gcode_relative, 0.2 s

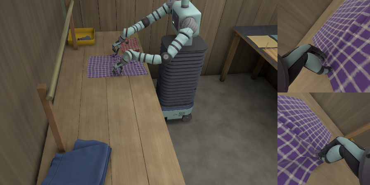R 613 -8 857, 0 0 -100, 100 -1 0, 0, tips 9 31 104, 17 37 104, 5 44 105. L 622 266 818, -1 -1 -100, -100 0 1, 32, tips 13 -17 105, 18 -62 105, 3 -61 106. Base. Camera 711 1752 1893, -14 -74 -66, -99 15 4

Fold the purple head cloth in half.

T2 G91 G1 X0.0 Y0.1 Z-7.4 A0.0 B0.0 C0.0 S32.7
